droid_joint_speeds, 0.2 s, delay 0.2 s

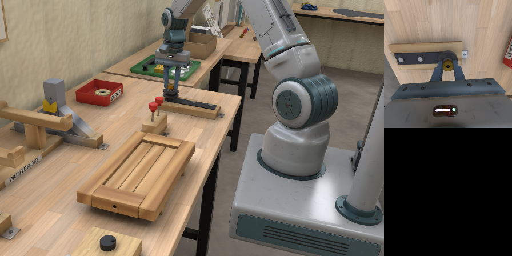R joints 37 37 -5 95 4 49 45, 477 -352 82, 0 0 -100, 100 4 0, 25. Torso joints 527. Base. Camera 133 819 514, 19 -88 -44, -96 -25 8

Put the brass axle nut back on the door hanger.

[-0.29, 0.07, -0.42, -0.03, 0.33, 0.07, 1.77, 1.00, 0.005, 0.000, 0.000, 0.00]
